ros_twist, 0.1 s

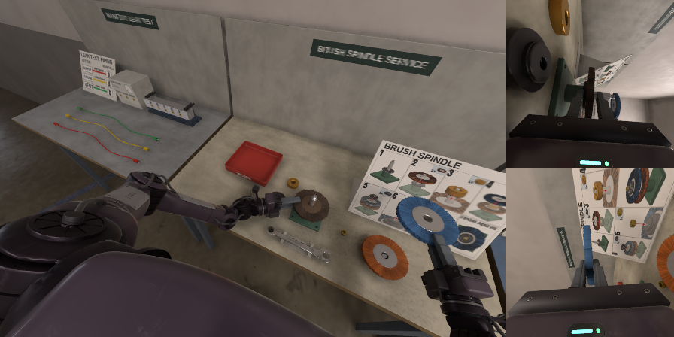R 476 -299 226, 97 26 0, 0 0 -100, 12. L 529 51 67, 57 -82 0, 0 0 100, 25. Base. Camera 124 33 706, 58 29 -76, 45 -89 0

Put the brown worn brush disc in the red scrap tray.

right_twist: {linear: {x: 0.000, y: 0.000, z: 0.000}, angular: {x: 0.00, y: 0.00, z: 0.00}}
right_gripper: {position: 0.000}
left_twist: {linear: {x: 0.000, y: 0.000, z: 0.000}, angular: {x: 0.00, y: 0.00, z: 0.00}}
left_gripper: {position: 0.000}
cmd_vel: {linear: {x: 0.000, y: 0.000}, angular: {z: 0.00}}
